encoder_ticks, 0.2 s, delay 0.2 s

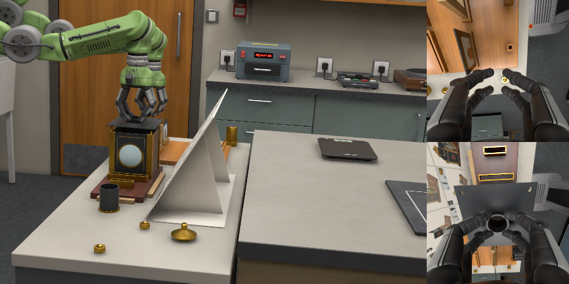R joints -14 -10 74 44 130 137 -36, 508 -84 179, 0 2 -100, -100 3 0, 18, tips 20 -16 145, 18 17 145, -18 14 145, -18 -16 145. L joints 15 -22 81 37 40 -118 18, 477 301 116, 0 0 -100, -99 13 0, 14, tips 18 15 146, 18 -15 146, -18 -15 147, -18 15 147. Torso joints 816. Base. Camera 863 -1706 543, -8 97 -25, 99 9 6
1888,1936,2886,2544,3524,3603,1643,18,20,-16,145,18,17,145,-18,14,145,-18,-16,145,2215,1799,2970,2470,2504,701,2249,14,18,15,146,18,-15,146,-18,-15,147,-18,15,147,816,0,0,2048

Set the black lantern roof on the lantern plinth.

1890,1938,2875,2547,3531,3594,1648,3,17,10,131,22,-23,120,-14,-20,124,-14,22,120,2215,1799,2970,2470,2504,701,2249,14,18,16,146,18,-14,146,-18,-15,147,-18,15,147,817,0,0,2048
